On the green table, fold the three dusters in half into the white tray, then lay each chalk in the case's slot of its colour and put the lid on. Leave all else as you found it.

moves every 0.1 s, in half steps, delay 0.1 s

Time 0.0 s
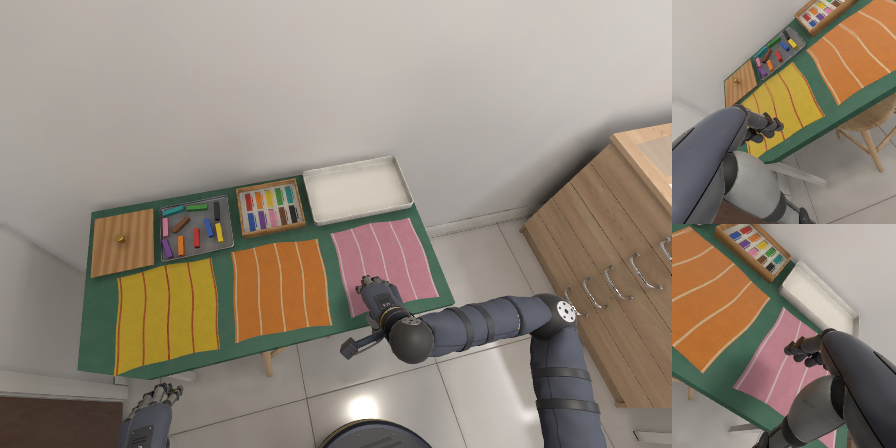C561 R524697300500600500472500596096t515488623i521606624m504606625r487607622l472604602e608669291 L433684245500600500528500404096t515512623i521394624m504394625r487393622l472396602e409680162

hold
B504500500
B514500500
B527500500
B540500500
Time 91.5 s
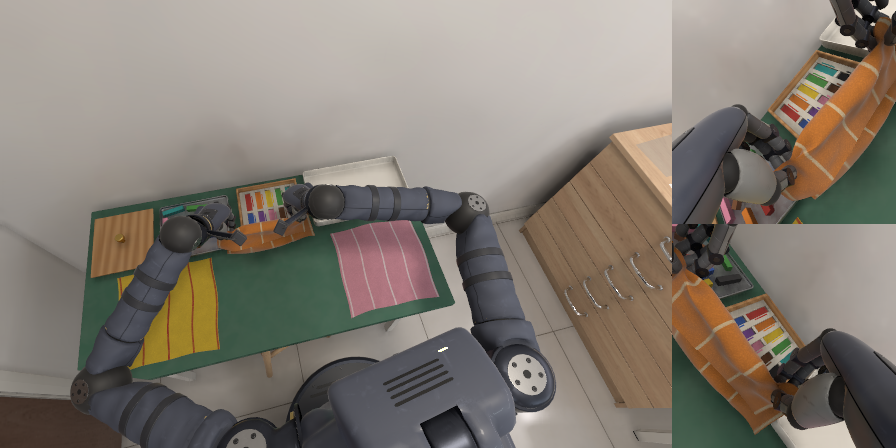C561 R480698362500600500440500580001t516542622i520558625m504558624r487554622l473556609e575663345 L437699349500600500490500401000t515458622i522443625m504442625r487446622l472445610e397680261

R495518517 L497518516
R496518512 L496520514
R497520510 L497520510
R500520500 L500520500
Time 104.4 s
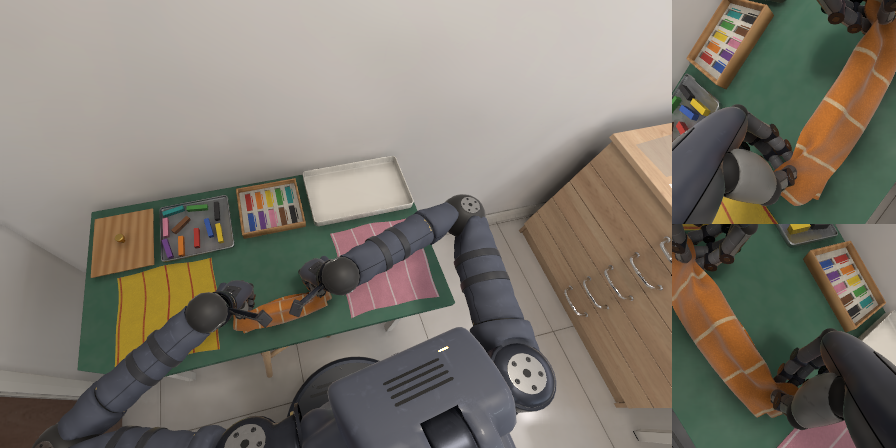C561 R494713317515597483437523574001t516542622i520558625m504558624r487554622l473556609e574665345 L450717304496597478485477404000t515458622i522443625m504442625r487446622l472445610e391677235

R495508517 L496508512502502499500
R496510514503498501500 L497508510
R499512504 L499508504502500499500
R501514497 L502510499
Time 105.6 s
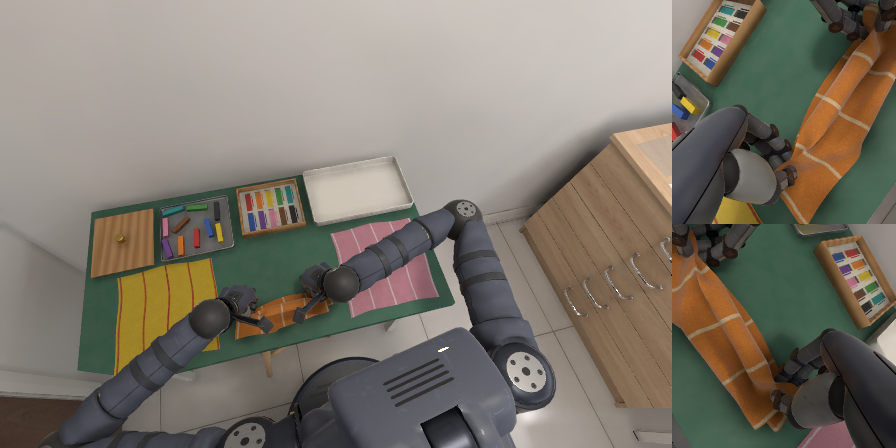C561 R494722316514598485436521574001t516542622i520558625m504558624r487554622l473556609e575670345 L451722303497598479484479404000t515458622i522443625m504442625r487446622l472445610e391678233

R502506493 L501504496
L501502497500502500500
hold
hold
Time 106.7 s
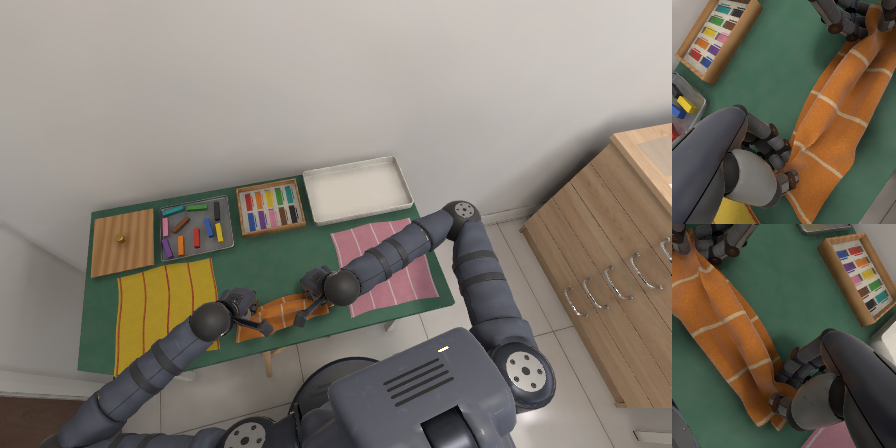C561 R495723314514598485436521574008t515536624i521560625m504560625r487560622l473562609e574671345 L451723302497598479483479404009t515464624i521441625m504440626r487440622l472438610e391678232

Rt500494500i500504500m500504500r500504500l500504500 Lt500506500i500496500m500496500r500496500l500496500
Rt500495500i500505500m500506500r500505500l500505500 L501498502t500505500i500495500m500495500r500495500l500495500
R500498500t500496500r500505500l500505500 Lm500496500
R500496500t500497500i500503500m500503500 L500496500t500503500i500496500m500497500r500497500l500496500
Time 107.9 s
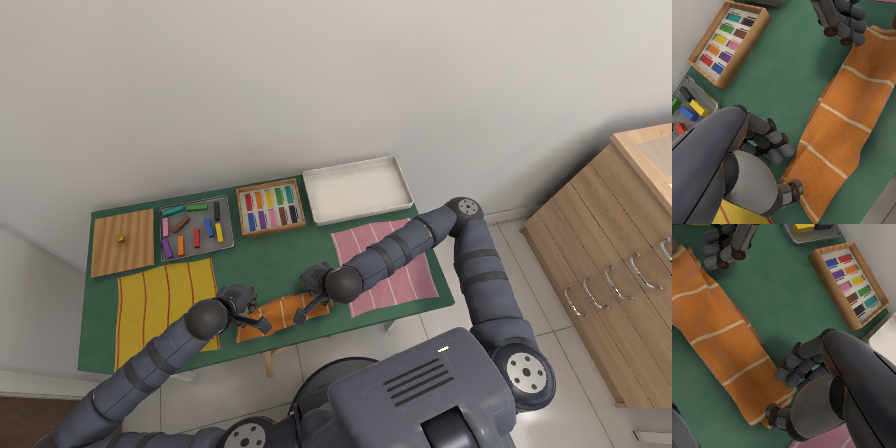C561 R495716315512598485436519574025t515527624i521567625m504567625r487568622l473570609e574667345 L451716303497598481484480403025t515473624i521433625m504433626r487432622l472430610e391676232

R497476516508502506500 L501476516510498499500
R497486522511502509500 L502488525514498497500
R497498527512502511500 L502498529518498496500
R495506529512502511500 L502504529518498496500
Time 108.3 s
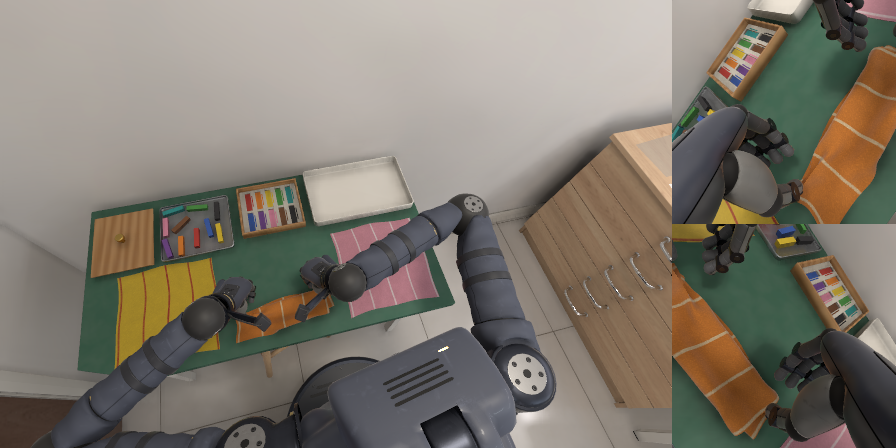C561 R494712319507599493436510576025t515527624i521567625m504567625r487568622l473570609e576664345 L451712307498599490485490402026t515473624i521433625m504433626r487432622l472430610e391675233

R497506527512502511500 L501504527516498499500
R496506520510500509500 L502504523513498500500
R498504513506500506500 L501504516508500499500
R500502506
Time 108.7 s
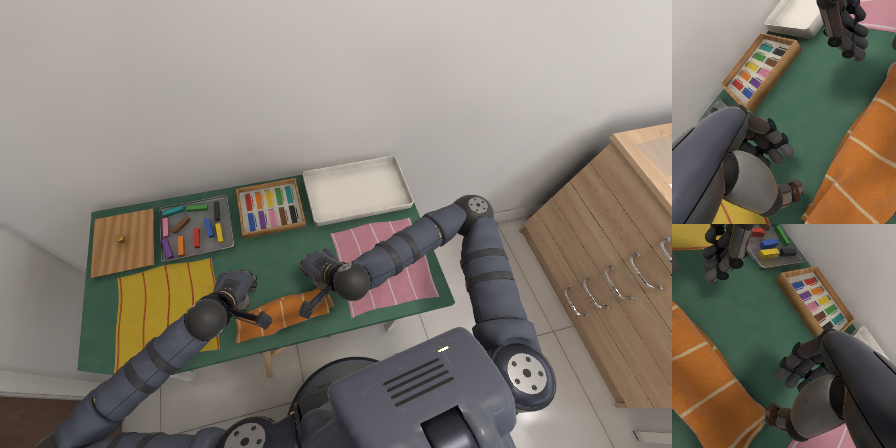C561 R493713324500600500436500577025t515527624i521567625m504567625r487568622l473570609e579665346 L451713313500600500486500401026t515473624i521433625m504433626r487432622l472430610e391677232

L501500502502500499500
hold
hold
R502500499499500498500t500494500i500505500m500506500r500505500l500505500 L499500496496500501500t500505500i500495500m500495500r500495500l500496500
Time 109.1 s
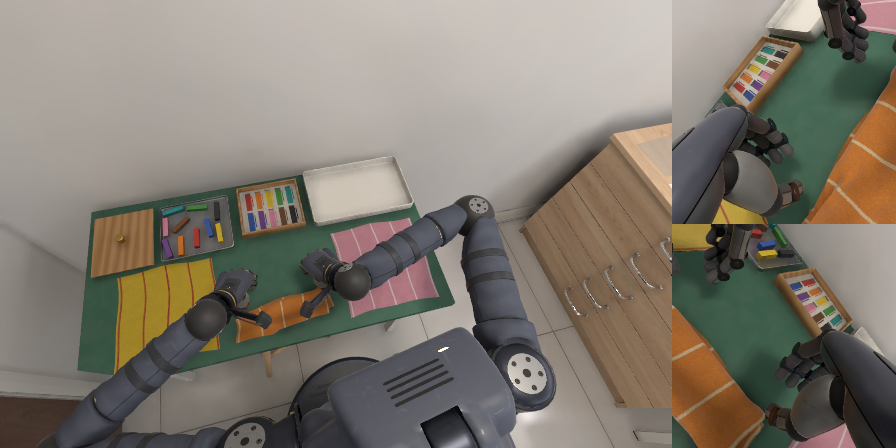C561 R493714325499600501437499577025t515527624i521567625m504567625r487568622l473570609e580666346 L452713314500600502486502401026t515473624i521433625m504433626r487432622l472430610e391677232

R504500499496502495500t500486500i500514500m500514500r500513500l500513500 L498500494494498500500t500514500i500487500m500487500r500489500l500487500
R504498499494502496500t500479500i500521500m500519500r500521500l500518500 L496500495492498501500t500521500i500479500m500485500r500482500l500483500
R506498498492500496500t500478500i500521500m500521500r500518500l500518498 L495500493492498501500t500522500i500479500m500482500r500478500l501483498
R506500498492500494500r500514499 L497498492492498501500i500486500m500484500r500485500
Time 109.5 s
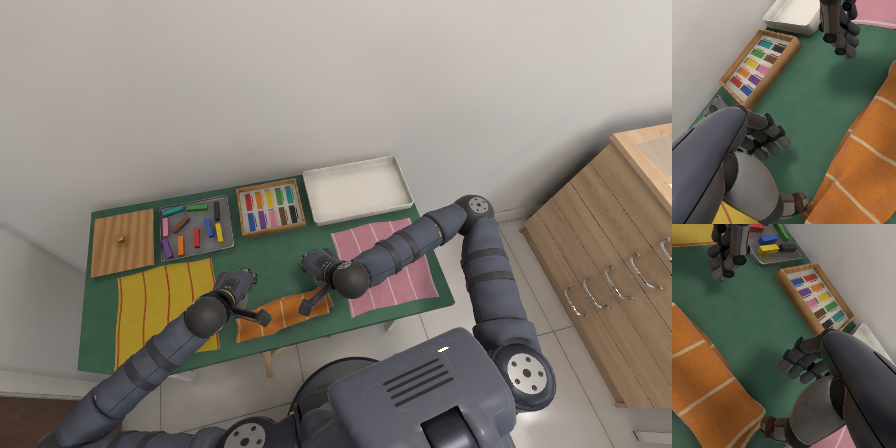C561 R493714325502600498437503578059t515510624i521585625m504583626r487585622l472587610e579665346 L451713313500600497487497401057t515490625i521416626m504419626r487417622l472414610e391677233

R506500498494502494500l500506498 L497498492490498501500r500492499l500493497
R506498498494502494500i500502500 L496500495490500501500
R506498498492502494500l500502499 L496500495492500501500
R506500498492502494500 L497500492492498501500l501501501
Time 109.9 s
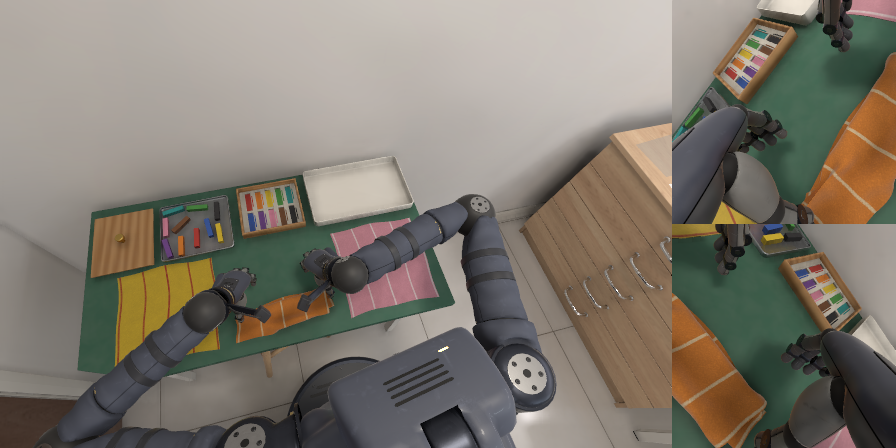C561 R495713324506599492438510578080t514499624i521594625m504594625r487595621l472595607e580665346 L450713311499599490488490401080t515501624i521406625m504406626r487406621l472405607e391677235

R506500498494500496500 L497500492492498501500
R505500496494500496500 L495500493492498501500l500501501
R506500498494502494500 L495500493490498501500l500498499
R506500498494502494500 L497498492490500501500
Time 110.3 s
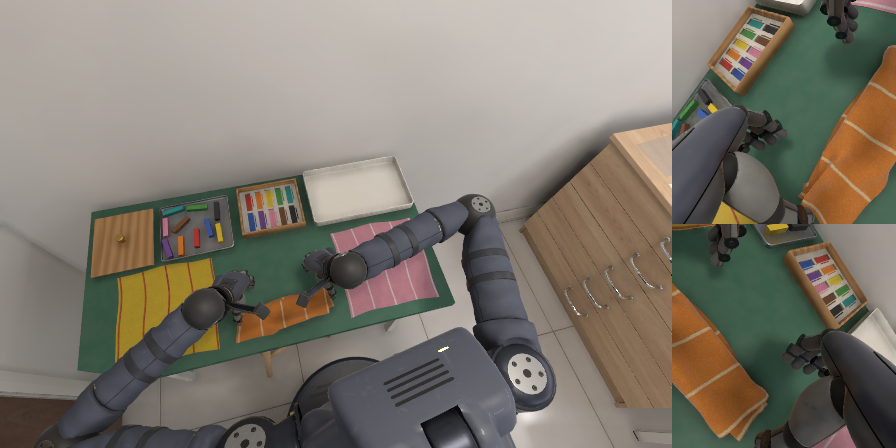C561 R496714323510599487439517578080t514499624i521594625m504594625r487595621l473593608e580665346 L449713309499599483490483402080t515501624i521406625m504405626r487405621l473406607e391677236

R506500498492500494500 L498498494492500501500
R506500498492500494500 L498500494492498501500l499498499
R506500498494502496500 L495500493492498501500
R505500496494502496500 L495500493492498501500
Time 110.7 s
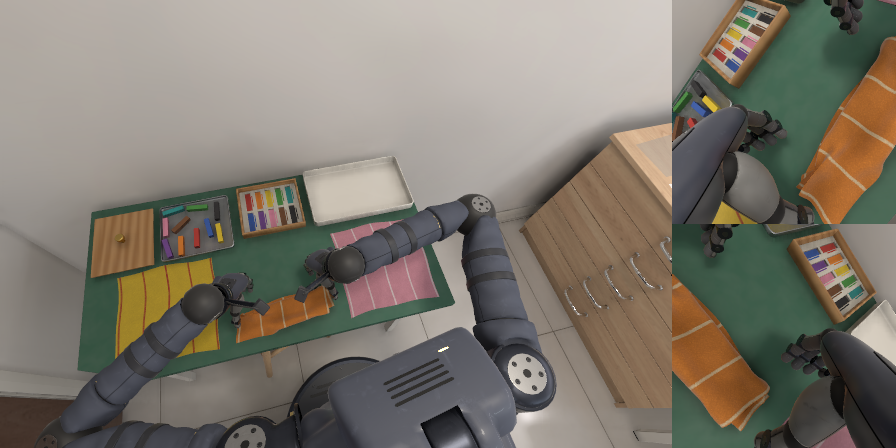C561 R498713323514597481441524577080t514499624i521594625m504594625r487595621l473593608e580665346 L449713307498597477491477403080t515501624i521406625m504405626r487405621l473407608e392678238

R505500496494502494500 L495500493490498501500
R506500498494500494500 L498500494490500501500
R504500501492500494500 L498500494492500501500
R504500499492502494500 L498500494492498501500
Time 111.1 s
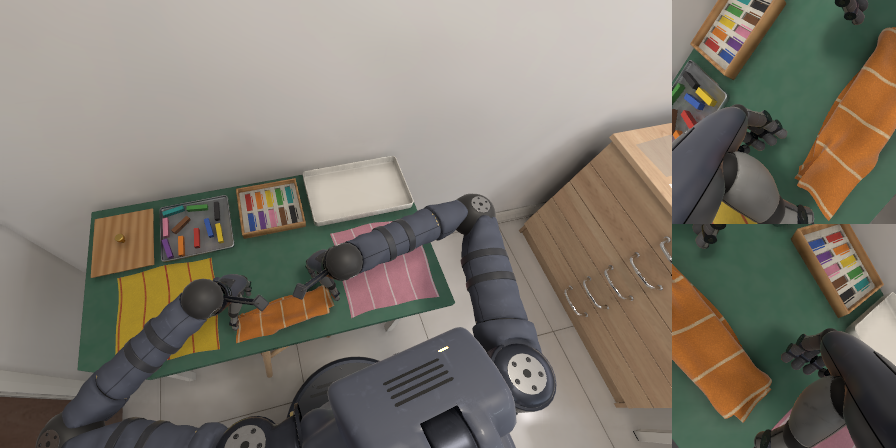C561 R499713322518595476443530576080t514499624i521594625m504594625r487595621l473593608e579664346 L448713306498595470492470405080t515501624i521406625m504405626r487405621l473407608e392678240

R505500496494502496500 L498502494492498501500
R503502497494500496500 L498502494492498501500
R503504497494500496500 L498504494492498503500
R506510494 L499510492494500502500
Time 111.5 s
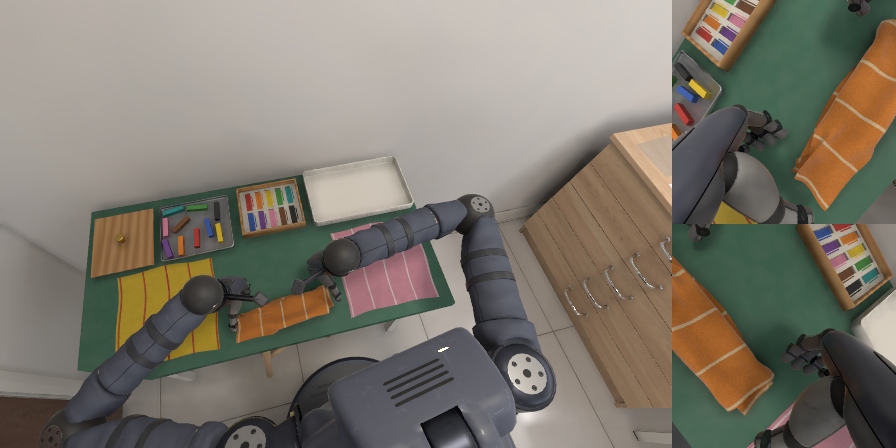C561 R500714321522593471445536575080t514499624i521594625m504594625r487595621l473593608e579665346 L447714304498593464493464407080t515501624i521406625m504405626r487405621l473407608e392679242

R507516491499500498500 L500516489
R505518490 L502518487
R503518490 L502518489
R503520490 L503520490
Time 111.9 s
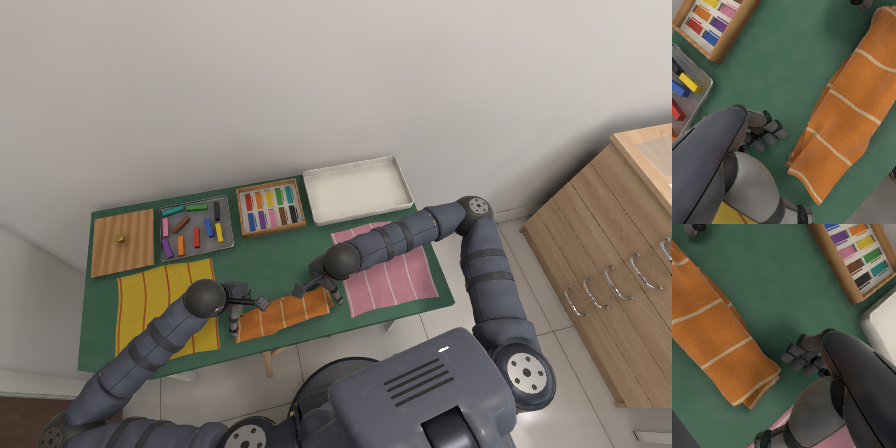C561 R501717319523593470445537575080t514499624i521594625m504594625r487595621l473593608e579666345 L447717302497593462493462408080t515501624i521406625m504405626r487405621l473407608e392679241

R503520490 L503520490
R504516488 L502516489
R504512486 L504512488
R506508485 L506506485
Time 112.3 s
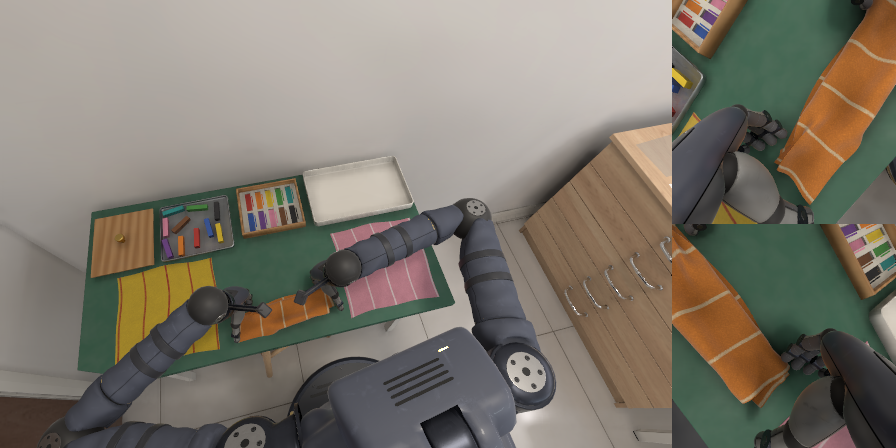C561 R502721317523593470445537575080t514499624i521594625m504594625r487595621l473593608e579669345 L448721299497593462493462408080t515501624i521406625m504405626r487405621l473407608e392679238

R505502483 L505502483
R505500483 L504500482
R504500482 L504500482
R505500483 L505500483
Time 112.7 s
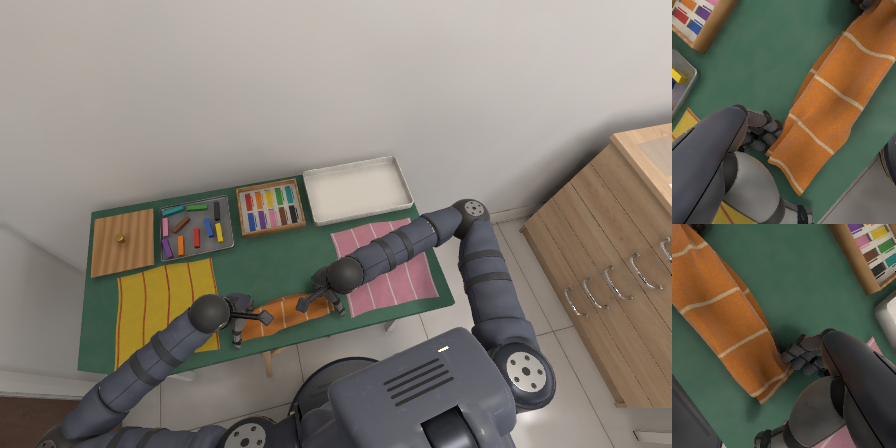C561 R503722313523593470445537575080t514499624i521595625m504594625r487595621l473593608e579669345 L449722296497593462493462408080t515501624i521406625m504405626r487405621l473407608e392678235

R506500485 L504500488
R504504492 L504504492
R501508497 L501508497
R499508504 L499506503
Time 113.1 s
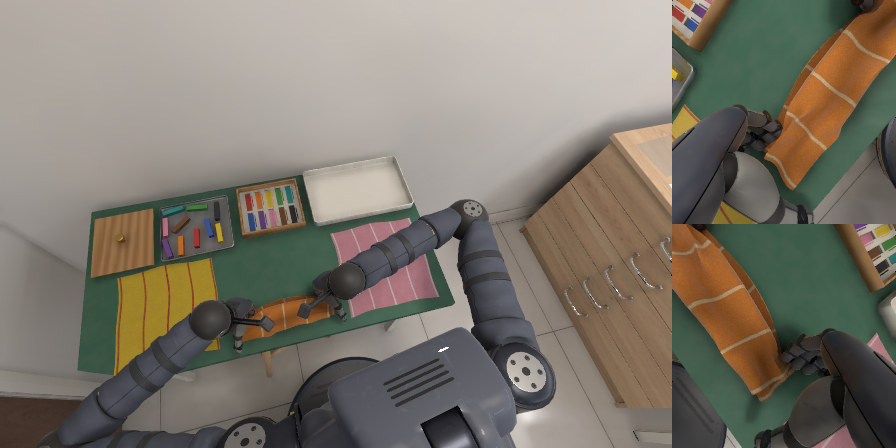C561 R503722311522593470445537575080t514499624i521595625m504594625r487595621l473593608e578670345 L450722294497593463493463407080t515501624i521406625m504406626r487405621l473407608e391677233

R499508509m501501500 L496506508
R497506516 L494506515
R495504521 L493504522
R491504524i499503500 L491504524m500496500e501502516
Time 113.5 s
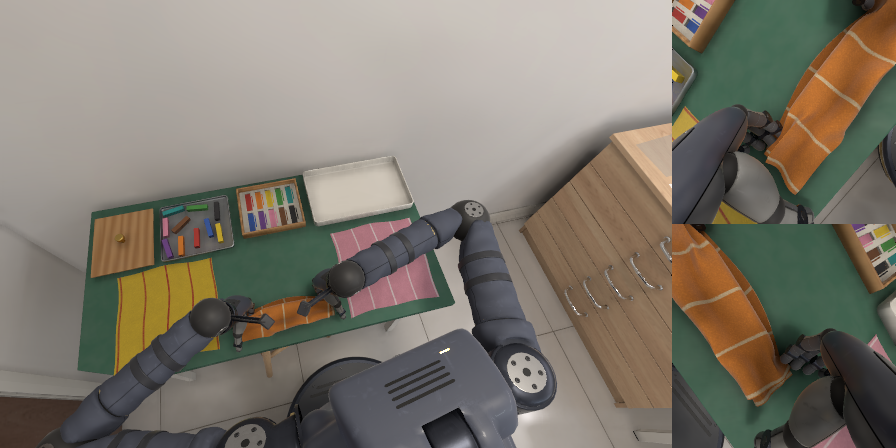C561 R503723313522593471445537575078t514499624i521591626m504593625r487595621l473593608e579670345 L449722295497593463493463407077t515501624i521408626m504409625r487405621l473407608e392678234

R492504526 L491504524i499497500m500495500
R494504525i499505500m499503500 L491504524i499495499m500494500
R496504525i499507499 L493502523i499494499m500498500
R496504518i499508499 Li499492499
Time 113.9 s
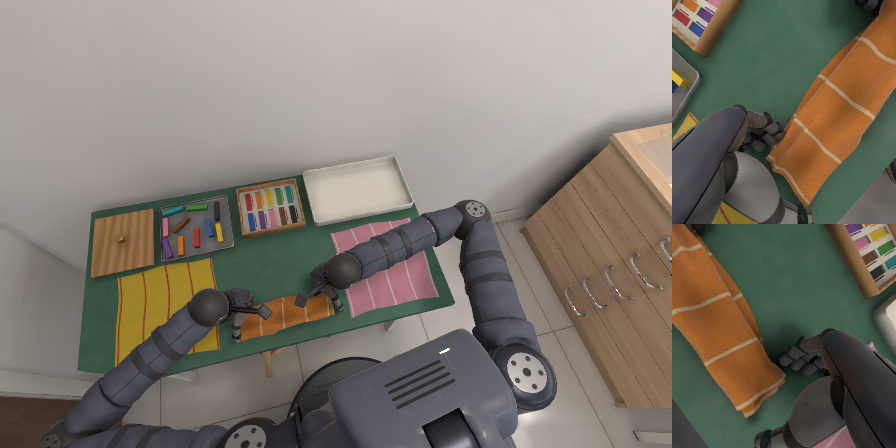C561 R501723317522593470445537575077t514499624i521589626m504593625r487595621l473593608e579670345 L448723300497593463493463408078t515501624i521410626m504406625r487405621l473407608e392679237

Ri500509498m500503500
Ri500510498m500504500 Li500492499
Ri500510498
R498504507 L498504505i500492498m499500500
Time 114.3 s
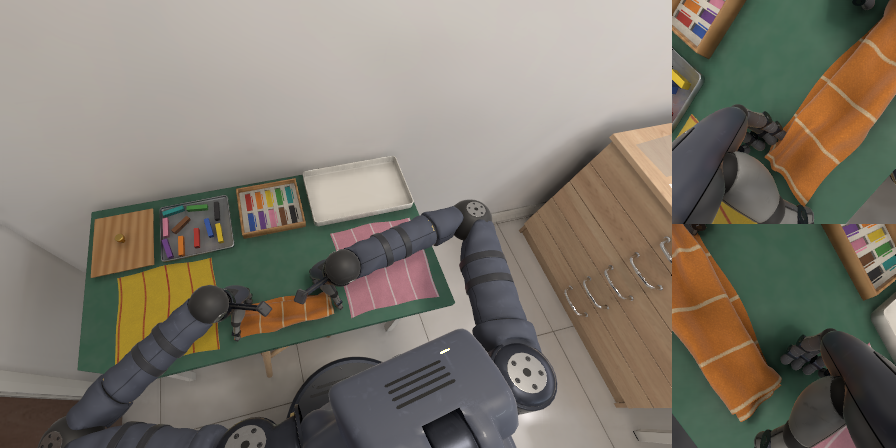C561 R501723318522593470445537575079t514499624i521592625m504594625r487595621l473593608e579670345 L447722301497593463493463408079t515501624i521408626m504405625r487405621l473407608e392679238

R496504514i500509498 L496504514m500501500
R495504523i500509498 L493504522i500491498
R495504527i500508499 L491504524
R494504525 L491504524
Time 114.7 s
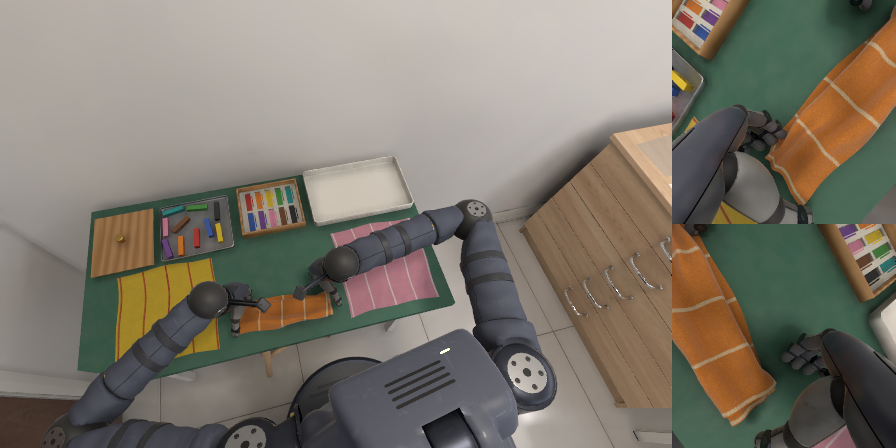C561 R500723321522593471445537575081t514499624i521595625m504595625r487595621l473593608e580669345 L447723304497593463493463408079t515501624i521407625m504406625r487405621l473407608e392680240

R494506525 L491504524
R493506523 L493504522i499491499
R497506516 L496504514
L498504507i499491499
